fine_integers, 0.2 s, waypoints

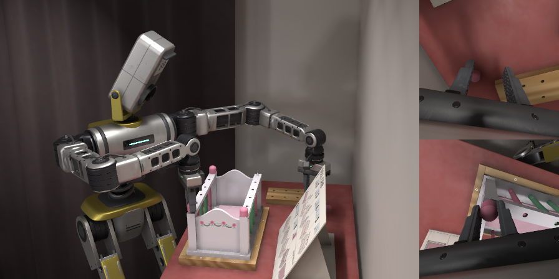R 339 51 195, 0 0 -100, -95 31 0, 26. L 377 567 109, 0 -1 -100, -98 -21 0, 46. Base. Camera 1654 -784 951, -78 54 -32, 58 81 -3
33856,5138,19489,-18481,25343,37,2598,37714,56676,10949,24351,-19776,84,4630,0,0,0

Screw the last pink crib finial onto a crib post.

33895,5137,19397,-18477,25342,20,0,38118,61313,8582,25788,-17873,83,4630,-10,4,3
